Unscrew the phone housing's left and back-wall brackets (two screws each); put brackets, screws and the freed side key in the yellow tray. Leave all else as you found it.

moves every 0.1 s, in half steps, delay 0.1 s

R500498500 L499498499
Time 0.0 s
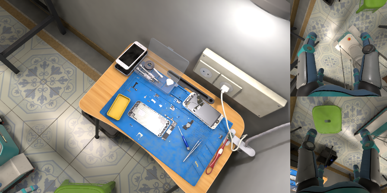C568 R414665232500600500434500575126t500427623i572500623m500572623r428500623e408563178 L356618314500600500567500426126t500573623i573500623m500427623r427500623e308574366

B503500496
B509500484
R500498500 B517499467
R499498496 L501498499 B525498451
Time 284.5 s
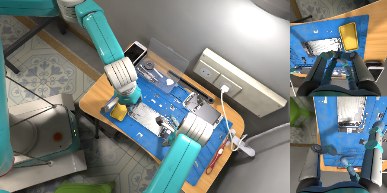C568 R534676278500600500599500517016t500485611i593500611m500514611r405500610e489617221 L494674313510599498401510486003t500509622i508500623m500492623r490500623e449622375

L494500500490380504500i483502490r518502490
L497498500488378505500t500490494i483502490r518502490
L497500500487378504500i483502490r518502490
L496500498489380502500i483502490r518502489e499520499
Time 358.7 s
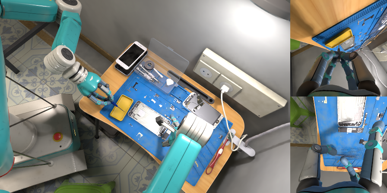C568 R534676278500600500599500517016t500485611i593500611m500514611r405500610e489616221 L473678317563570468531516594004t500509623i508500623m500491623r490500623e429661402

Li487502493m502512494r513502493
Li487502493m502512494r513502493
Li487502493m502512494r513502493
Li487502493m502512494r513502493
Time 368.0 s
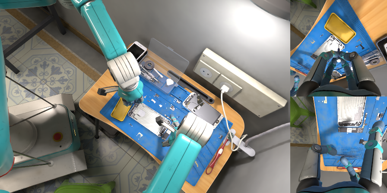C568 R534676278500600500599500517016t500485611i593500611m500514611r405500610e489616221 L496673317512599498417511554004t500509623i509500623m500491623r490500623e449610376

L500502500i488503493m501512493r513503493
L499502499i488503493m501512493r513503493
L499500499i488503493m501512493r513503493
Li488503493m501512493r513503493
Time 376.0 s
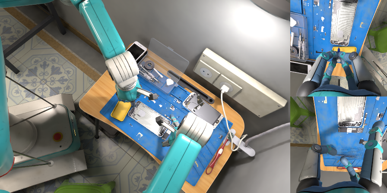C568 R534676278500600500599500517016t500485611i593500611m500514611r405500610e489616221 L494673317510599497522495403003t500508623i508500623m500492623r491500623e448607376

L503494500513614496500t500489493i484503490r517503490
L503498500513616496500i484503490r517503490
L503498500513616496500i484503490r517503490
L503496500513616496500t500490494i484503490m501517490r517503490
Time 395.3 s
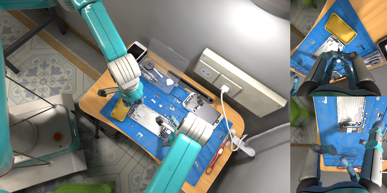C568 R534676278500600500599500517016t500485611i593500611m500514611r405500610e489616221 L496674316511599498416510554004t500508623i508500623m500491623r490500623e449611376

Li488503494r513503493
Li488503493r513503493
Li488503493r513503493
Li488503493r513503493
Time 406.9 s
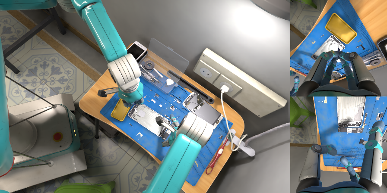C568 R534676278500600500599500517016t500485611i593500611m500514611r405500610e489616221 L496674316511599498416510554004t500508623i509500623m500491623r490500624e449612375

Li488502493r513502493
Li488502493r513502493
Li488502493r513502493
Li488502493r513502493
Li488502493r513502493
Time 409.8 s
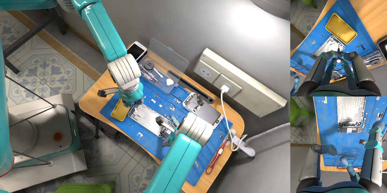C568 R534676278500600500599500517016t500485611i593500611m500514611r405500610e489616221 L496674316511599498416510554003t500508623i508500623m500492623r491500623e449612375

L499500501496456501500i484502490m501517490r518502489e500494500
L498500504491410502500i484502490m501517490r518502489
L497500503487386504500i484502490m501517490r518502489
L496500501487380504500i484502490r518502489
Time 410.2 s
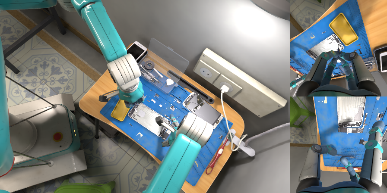C568 R534676278500600500599500517016t500485611i593500611m500514611r405500610e489617221 L496674316511599498404511524003t500508622i508500623m500492623r491500623e449611375

L496500501487378504500i484502490r518502489
L496500501487378504500i484502490r518502489
L496500501487378504500i484502490r518502489
L494500500487378504500i484502490r518502489
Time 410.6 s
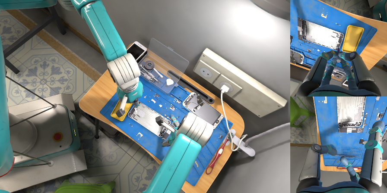C568 R534676278500600500599500517016t500485611i593500611m500514611r405500610e489616221 L495674316510599498420507441003t500508622i508500623m500492623r491500623e449611376

L494500500487378504500i484502490r518502489
L496500498487378504500i484502490r518502489
L497500497489378502500i484502490r518502489
L496500496489378502500i484502490r518502489
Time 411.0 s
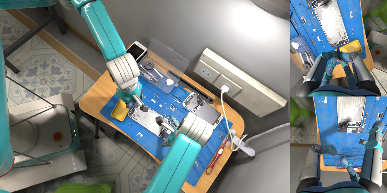C568 R534676278500600500599500517016t500485611i593500611m500514611r405500610e489616221 L494674316509600498495498400003t500508622i508500623m500492623r491500623e449610376

L497500494487378504500i484502490r518502489e499492496
L499500496487378504500i484502490r518502489
L500500497487378504500i484502490r518502489
L502500496487376504500i484502490r518502489
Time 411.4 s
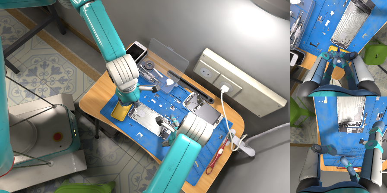C568 R534676278500600500599500517016t500485611i593500611m500514611r405500610e489616221 L494674315510600498574491434003t500508622i508500623m500492623r491500623e449609375

L502498496487378504500i484502490r518502489
L502500496487378504500i484502490r518502489
L503500497487378504500i484502490r518502489
L504498499487378504500i484502491m501517489r518502489
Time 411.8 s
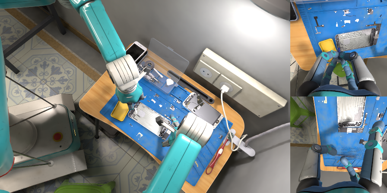C568 R534676278500600500599500517016t500485611i593500611m500514611r405500610e489616221 L495674315510599497598491517003t500508622i508500623m500491623r491500623e448608374

L503498500487378504500i484502491m501517489r518502489
L503496500489384502500i484502490m501517489r518502489
L500492500491424502500i484502490m501517489r518502489
L499484499497476500500i484502490r518502489
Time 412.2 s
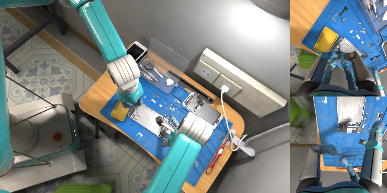C568 R534676278500600500599500517016t500485611i593500611m500514611r405500610e489616221 L496674315511599497549497587003t500508622i508500623m500492623r491500623e448606374

L497486500504538499500t500492495i486502492m501515491r515502491
L496492498509586498500t500493497i488502494m501512494r513502493
L496498501511610498500i488502494r513502493
L496498501513616496500t500492496i487502493m501513493r514502492e500504503
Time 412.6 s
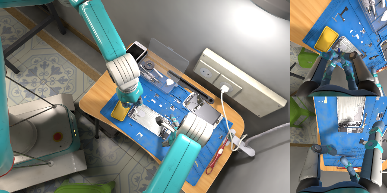C568 R534676278500600500599500517016t500485611i593500611m500514611r405500610e489616221 L495673314510599496564496577003t500509623i509500623m500492623r491500624e448606374

L496498501513616496500t500491495i486502492m501515491r516502491
L496498501513614496500t500490494i484502490m501517489r517502489
L496498501511614498500i483502490m501518489r518502489
L496496504511616498500i483502490m501517489r518502489
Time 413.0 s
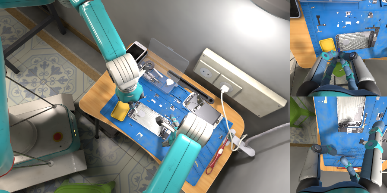C568 R534676278500600500599500517016t500485611i593500611m500514611r405500610e489616221 L494673315510599497600490502003t500508623i509500623m500491623r491500624e448607375

L498496504512616495500i484502490m501517489r518502489
L498498504512616495500i484502490m501517489r518502489
L498498504511616498500i484502490m501517489r518502489
L500496503511616498500i484502490m501517490r518502489
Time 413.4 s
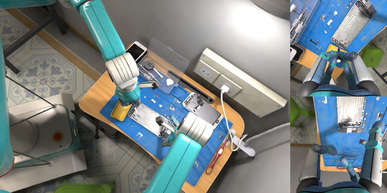C568 R534676278500600500599500517016t500485611i593500611m500514611r405500610e489616221 L494673316510599498567492426003t500508623i508500623m500492623r491500623e448609376

L501496501513614496500i484502490m501517490r518502489
L501498501512614495500i484502490m501517490r518502489e500498500
L503498503513616496500i484502490m501517489r518502489
L503496503513616496500i484502490m501517489r518502489
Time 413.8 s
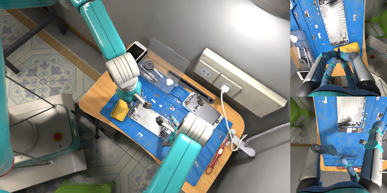C568 R534676278500600500599500517016t500485611i593500611m500514611r405500610e489616221 L494673316510600498489499401003t500508623i508500623m500492623r491500623e449609376

L503496500511616498500i484502490m501517489r518502489
L503496500511616498500t500490494i484502490m501517490r518502489
L501496499513616496500i484502490m501517490r518502489
L501496499512616495500i484502490m501517490r518502489
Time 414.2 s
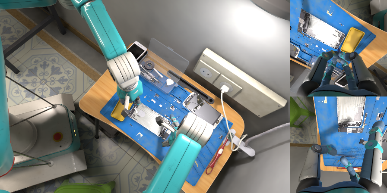C568 R534676278500600500599500517016t500485611i593500611m500514611r405500610e489616221 L495673317510599498418508444003t500508623i508500623m500492623r491500623e449610376

L502496496511616498500i484502490m501517489r518502489
L503498497511612498500i484502490m501517489r518502489
L500498497510592496500i484502490m501517489r518502489
L499498499507568496500i484502490m501517489r518502489
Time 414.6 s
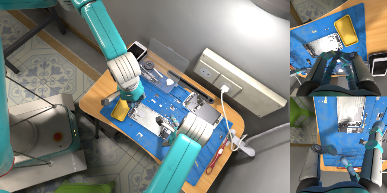C568 R534676278500600500599500517016t500485611i593500611m500514611r405500610e489616221 L496673316511599498404511524003t500508623i508500623m500492623r491500623e449611376

L499496499504538499500t500491495i486502492m501514492r515502492
Lt500493496i488502494m501512494r513502493
Li488502494m501512494r513502493
Li488502493m501512493r513502493
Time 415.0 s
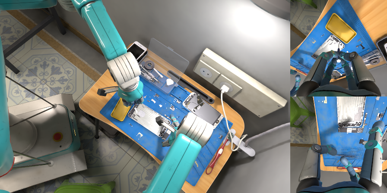C568 R534676278500600500599500517016t500485611i593500611m500514611r405500610e489616221 L496673316511599498416511554003t500508623i508500623m500491623r490500624e449612376

Li488502493m501512493r513502493
Li488502493m501512493r513502493
Li488502493m501512493r513502493
L499500499i488502493m501512493r513502493
L499504499i488502493m501512493r513502493
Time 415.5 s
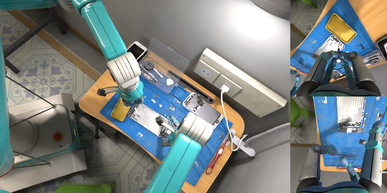C568 R534676278500600500599500517016t500485611i593500611m500514611r405500610e489616221 L496673316511599498416511554004t500509623i509500623m500491623r490500624e449612376

L499506499i488502493m501512493r513502493
L499504499i488502493m501512493r513502493
Li488502493m501512493r513502493
Li488502493m501512493r513502493
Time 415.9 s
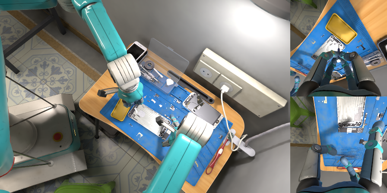C568 R534676278500600500599500517016t500485611i593500611m500514611r405500610e489616221 L496674316511599498416511554004t500509623i509500623m500491623r490500624e449612376

Li488502493m501512493r513502493
Li488502493m501512493r513502493
Li488502493m501512493r513502493
Li488502493m501512493r513502493
Li488502493m501512493r513502493
L500500500i488502493m501512493r513502493
L500500500500496500500i488502494m501512494r513502493
L499500501496456501500t500492496i487502493m501513493r514502492
L497500503491410502500t500491495i486502492m501515492r516502491
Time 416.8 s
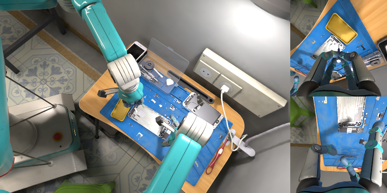C568 R534676278500600500599500517016t500485611i593500611m500514611r405500610e489616221 L496674316511599498414511550004t500508623i509500623m500491623r490500624e449612375

L497500503487386504500t500490495i484502491m501517490r517502490e500494500
L497500503487378504500t500490494i483502490m501517489r518502489
L497500503487378504500i483502490m501517489r518502489
L496500501487378504500i484502490m501517489r518502489
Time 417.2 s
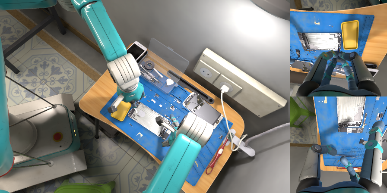C568 R534676278500600500599500517016t500485611i593500611m500514611r405500610e489616221 L496674316511599498405510469003t500508623i508500623m500492623r491500623e449611376

L494500500487378504500i484502490m501517490r518502489
L494500500487378504500i484502490m501516490r518502489
L494500500489378502500i484502490m501516490r518502489
L496500498489378502500i484502490m501516490r518502489
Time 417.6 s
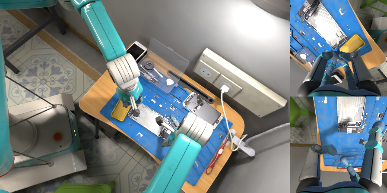C568 R534676278500600500599500517016t500485611i593500611m500514611r405500610e489616221 L495674316510599498464502407003t500508623i508500623m500492623r491500623e449611376

L497500497487378504500i484502490m501516490r518502489
L497500497487380504500i484502490m501516490r518502489
L497500497487378504500i484502490m501516490r518502489
L499500496487378504500i484502490m501517490r518502489
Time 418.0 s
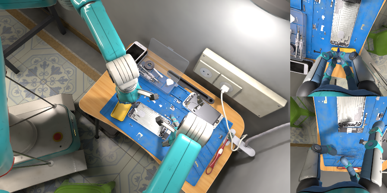C568 R534676278500600500599500517016t500485611i593500611m500514611r405500610e489616221 L494674316509600498549494413003t500508623i508500623m500492623r491500623e449610376

L500498497487378504500i484502491m501517490r518502489e499492499
L502498496487378504500i484502491m501517490r518502489
L502500496489378502500i484502491m501517490r518502489
L502500496489380502500i484502490m501517490r518502489
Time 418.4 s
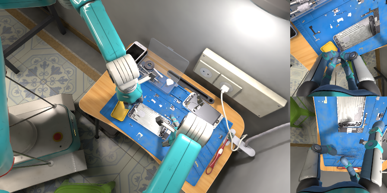C568 R534676278500600500599500517016t500485611i593500611m500514611r405500610e489616221 L494674315510599497598490485003t500508623i508500623m500492623r491500623e449609375

L500500497487380504500i484502490m501517490r518502489
L501500499487380504500i484502490m501517490r518502489
L503498500487380504500i484502490m501517489r518502489
L504498499487384504500i484502490m501517489r518502489
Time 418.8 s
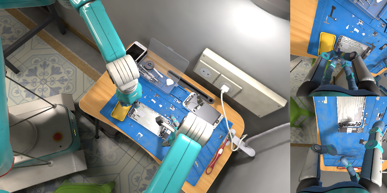C568 R534676278500600500599500517016t500485611i593500611m500514611r405500610e489616221 L495674314510599497574494567003t500508622i508500623m500492623r491500623e448608374

L503492500491424502500i484502490m501517489r518502489
L500486500497474500500i484502490m501517489r518502489
L497488500504536499500t500491495i486502492m501514492r515502491
L494492500509586498500t500493496i489502494m501511494r513502493
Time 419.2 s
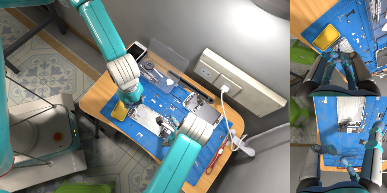C568 R534676278500600500599500517016t500485611i593500611m500514611r405500610e489616221 L495673315511599497541499591003t500508623i508500623m500492623r491500623e448607374

L494498500511610498500i488502494m501512494r513502493
L496498501513616496500t500492495i487502492m501514492r515502491
L496496501513616496500t500490494i485502491m501516490r516502490
L496496501512616495500i483502490m501517489r518502489
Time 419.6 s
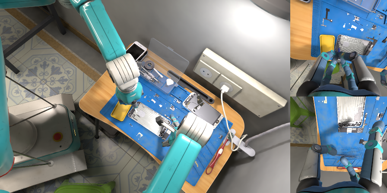C568 R534676278500600500599500517016t500485611i593500611m500514611r405500610e489616221 L494673315510599497594492533004t500508622i509500623m500491623r491500624e448608375

L497498503510616496500i484502490m501517489r518502489e501500501
L498498504513616496500i484502490m501517489r518502489
L498496504513614496500i484502490m501517490r518502489
L497496503513614496500i484502490m501517490r518502489
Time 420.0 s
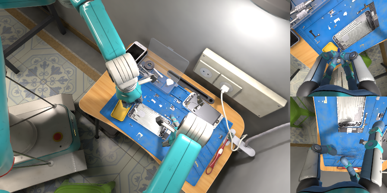C568 R534676278500600500599500517016t500485611i593500611m500514611r405500610e489616221 L494673315510600498587490451003t500508622i508500623m500492623r491500623e448608375

L500498503511616498500i484502490m501517490r518502489
L501498504511616498500i484502490m501517489r518502489
L501498504512616495500i484502490m501517489r518502489
L501496501512616495500i484502490m501517489r518502489
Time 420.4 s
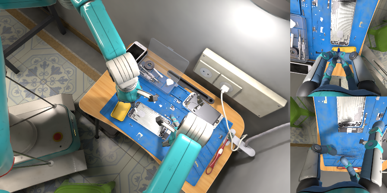C568 R534676278500600500599500517016t500485611i593500611m500514611r405500610e489616221 L494673316509600498520496402003t500508622i508500623m500492623r491500623e449610376

L503496500513616496500i484502490m501517490r518502489
L503496500513614496500i484502490m501517490r518502489
L503496500511614498500i484502490m501517490r518502489
L503496500511616498500i484502490m501517489r518502489
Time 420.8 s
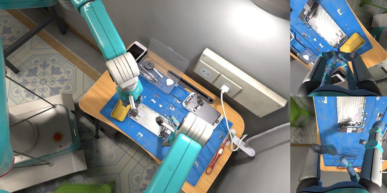C568 R534676278500600500599500517016t500485611i593500611m500514611r405500610e489616221 L495673316511599498440505420003t500508622i508500623m500492623r491500623e449610376

L501498499513616496500i484502490m501517489r518502489
L501498499513616496500i484502490m501517489r518502489
L502498496513616496500i484502490m501517490r518502489
L502496496511612498500i484502490m501517490r518502489
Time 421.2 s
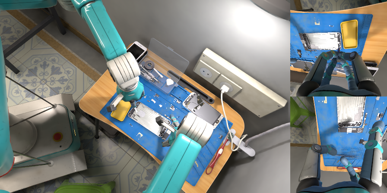C568 R534676278500600500599500517016t500485611i593500611m500514611r405500610e489616221 L496673316511599498401511493003t500508622i508500623m500492623r491500623e449611376

L499496496509592498500i484502490m501517490r518502489e500496497
L499496499506568497500i484502490m501517489r518502489
L499496499504538499500t500491495i486502492m501514492r515502491
Lt500493496i488502493m501512493r513502493
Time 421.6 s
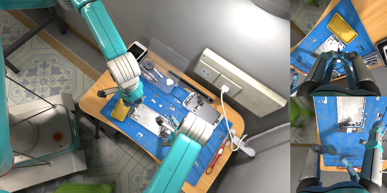C568 R534676278500600500599500517016t500485611i593500611m500514611r405500610e489616221 L496672316511599497415511552003t500508622i508500623m500492623r491500623e449611376

Li488502493m501512493r513502493
Li488502493m501512493r513502493
Li488502493m501512493r513502493
Li488502493m501512493r513502493
Li488502493m501512493r513502493
L500500500i488502493m501512493r513502492
L501502501i488502493m501512493r513502492
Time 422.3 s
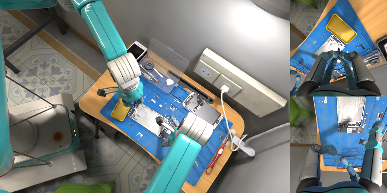C568 R534676278500600500599500517016t500485611i593500611m500514611r405500610e489616221 L496673315511599498416510554004t500509622i509500623m500491623r490500624e449611375

L501504501i488502493m501512493r513502492
L500504500i488502493m501512493r513502493
Li488502493m501512493r513502493
L500500500i488502493m501512493r513502493
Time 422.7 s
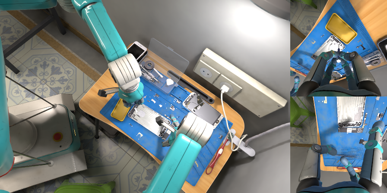C568 R534676278500600500599500517016t500485611i593500611m500514611r405500610e489616221 L496674316511599498416510554004t500509622i509500623m500491623r490500623e449612375

Li488502493m501512493r513502493
Li488502493m501512493r513502493
Lt500491496i487502493m501514493r515502492
Lt500490495i485502492m501515491r516502491
Lt500490494i484502490m501517489r518502489
Li483502490m501517489r518502489
L497500500499496499500i484502490m501517489r518502489
L499500501496456501500i484502490m501517490r518502489
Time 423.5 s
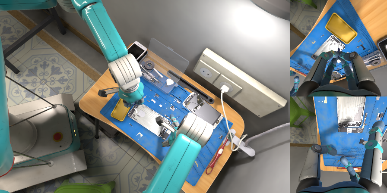C568 R534676278500600500599500517016t500485611i593500611m500514611r405500610e489616221 L496674316511599498416510554003t500508622i508500623m500492623r491500623e449612375

L498500504491410502500i484502490m501516490r518502489
L497500503489386502500i484502490m501516490r518502489
L497500503489380502500i484502491m501516490r518502490
L496500501487378504500i484502491m501516490r518502490
